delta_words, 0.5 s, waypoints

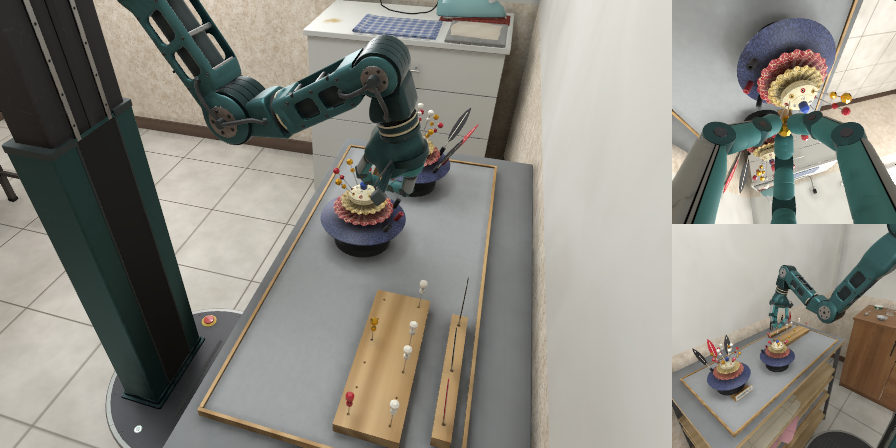R 78 479 713, -10 85 52, -61 -47 63, 7, tips 0 -11 152, 11 6 152, -10 6 152. Base. Camera 675, -1 63 78, 100 1 0

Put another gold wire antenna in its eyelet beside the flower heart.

R down 8 away 6 tipnear 1 ccw 2 tipleft 2 close 7t500509495i488493493m513492492 B500500500
